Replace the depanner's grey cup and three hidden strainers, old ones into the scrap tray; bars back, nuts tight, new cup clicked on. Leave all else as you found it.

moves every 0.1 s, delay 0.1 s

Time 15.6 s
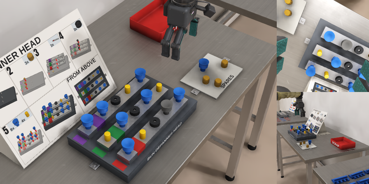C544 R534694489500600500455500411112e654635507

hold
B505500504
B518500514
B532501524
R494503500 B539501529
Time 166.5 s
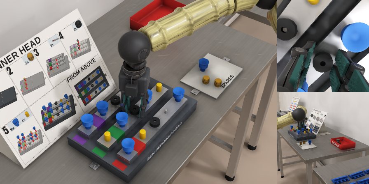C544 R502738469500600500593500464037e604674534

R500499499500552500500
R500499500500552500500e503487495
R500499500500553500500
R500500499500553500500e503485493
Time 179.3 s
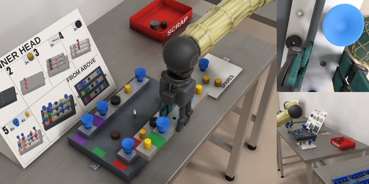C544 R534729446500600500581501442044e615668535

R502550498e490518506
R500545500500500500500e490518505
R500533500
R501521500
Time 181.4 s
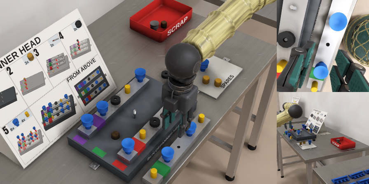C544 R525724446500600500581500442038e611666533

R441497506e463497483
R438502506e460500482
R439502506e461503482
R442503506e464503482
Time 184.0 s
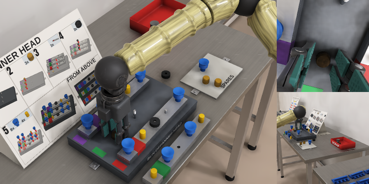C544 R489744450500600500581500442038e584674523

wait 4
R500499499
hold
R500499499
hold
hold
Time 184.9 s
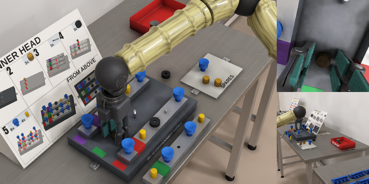C544 R489744450500600500581500442038e584674523

R500500500500500500472
hold
hold
hold
R500498499
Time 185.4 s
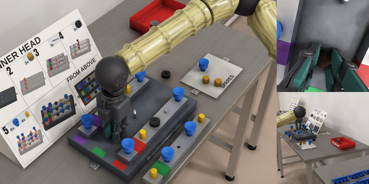C544 R489744450500600500581500442020e584674523

R500490499
R500479500
R501464500e505488496
R502455502e507486496
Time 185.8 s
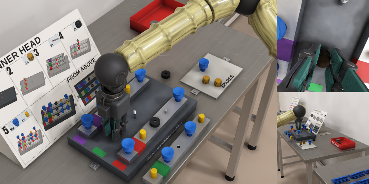C544 R489738450500600500581500442020e585670522

R506459517e516488503
R510470535e524496513
R514486550e531506521
R516498557e533512524
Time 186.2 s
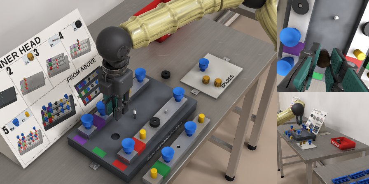C544 R492722463499600500581500442020e595668527

R516503558e534515524
R517503558e533514522
R517504558e532515520
R516504558e531515518
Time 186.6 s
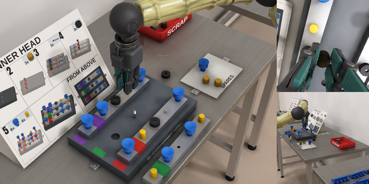C544 R499723488500600499581500442020e610675537

R516504558e530515516
R517503557e529514514
R517503557e527514512
R517503557e526514511
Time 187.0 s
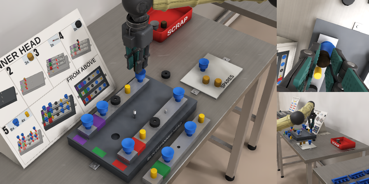C544 R507725514500600499581500442020e623682543

R516503558e522512509
R516503558e521512508
R516503557e519512507
R516504557e517511506
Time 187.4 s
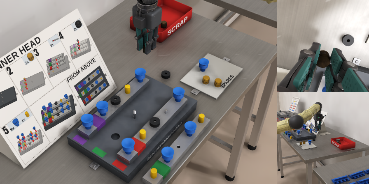C544 R513727539500600500581500442020e633688547

R516503557e515510505
R517503557e513508504
R517503557e510509504
R516503558
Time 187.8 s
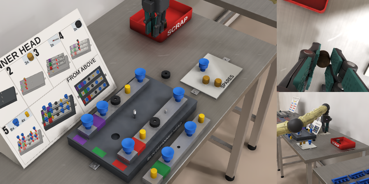C544 R521728565500600499581500442020e639692549

R515503557
R515503557
R516502556501500500500e497504501
R515503554e494505501
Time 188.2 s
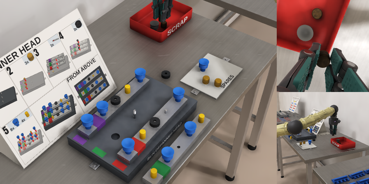C544 R527730587500600499581500442020e640694550

R512503543e493503501
R508501530
R504498514
hold
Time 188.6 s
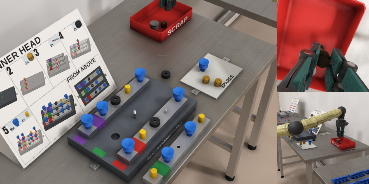C544 R532731605500600499581500442020e638694550

hold
hold
R498498497
hold
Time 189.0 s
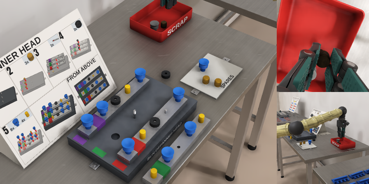C544 R532731605500600500581500442020e638694550

R502503502
R507509509
R509520512
R506531510
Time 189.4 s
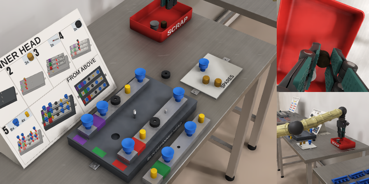C544 R533733606500600500581500442020e639696550

R504536506
R501531502e503513504
R500520499e502511503
R499513497
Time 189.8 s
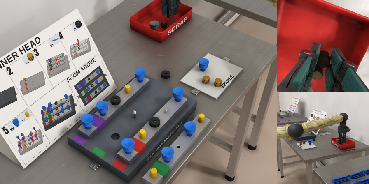C544 R534748609500600500581500442020e640701552

R499506496
hold
R499498496
hold
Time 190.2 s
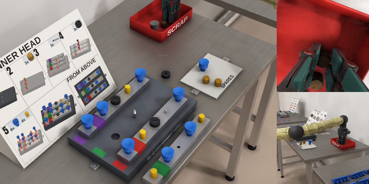C544 R534750609500600500581500442020e641701552

hold
hold
hold
R500502500
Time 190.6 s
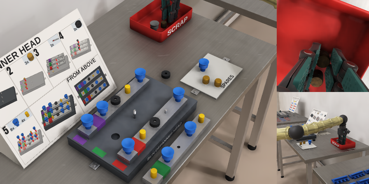C544 R534749608500600500581500442020e641701552

hold
R501502501
hold
hold
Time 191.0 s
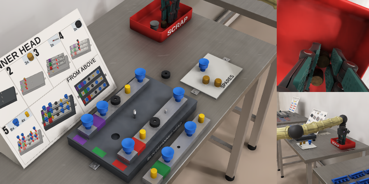C544 R534749608500600500581500442020e641701552

R501502501500500500515
hold
hold
hold
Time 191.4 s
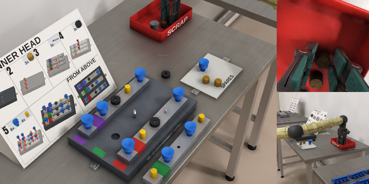C544 R534750609500600500581500442035e641702552

R499495498
R499483498
R500471495500501500507
R505465480500507500500
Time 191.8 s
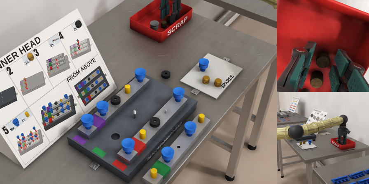C544 R534744609500600500581500441038e641699551

R509468462500513500500
R514480448500518499500e532505502
R516493440500521499500e535513503
R518501438500522499500
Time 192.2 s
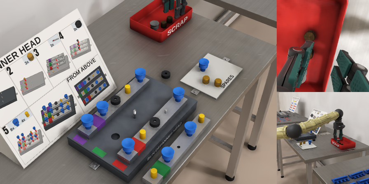C544 R539735592500600501567501426042e653699552

R519502438499523500500
R519503438498523500500
R519504439498523500500
R519504441498523499500
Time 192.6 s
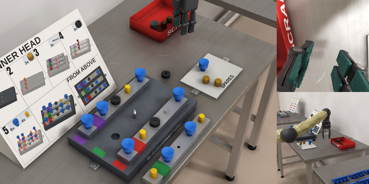C544 R547736564499600502539502408042e666704552

R520503440498523499500
R519501438498523500500
R518500436499523500500e512510500
R517501439499522499500
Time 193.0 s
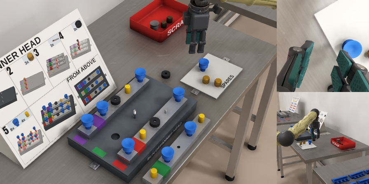C544 R555736539499600501505501400042e673708551

R515504446499520499500
R511508461498514500500
R507511476498509500500
R503508488
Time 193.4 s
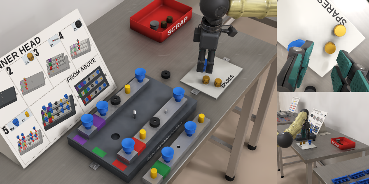C544 R561739519499600501480501402042e674709551

hold
hold
hold
hold
